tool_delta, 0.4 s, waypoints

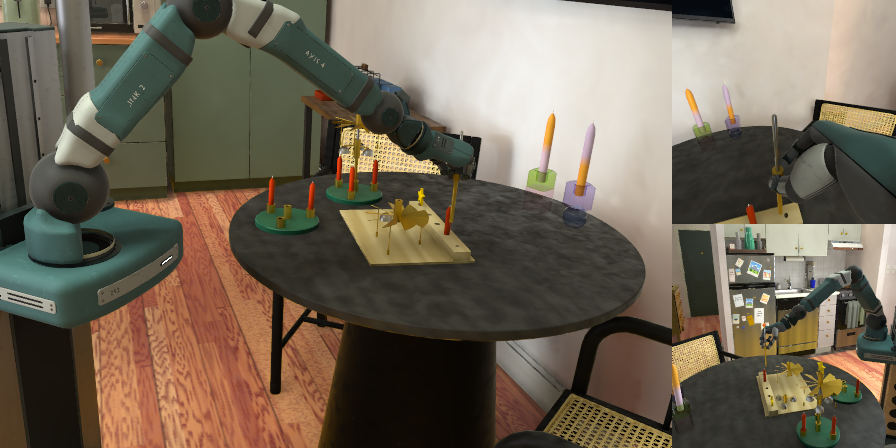R 257 370 1266, 26 73 63, 94 -4 -35, 2, tips 15 35 124, 16 61 125, 6 44 67. Base. Camera 1296, 2 36 93, 100 -5 0

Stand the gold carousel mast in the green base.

R537413475507502492498t501512496i502488496m500500497 B501500500
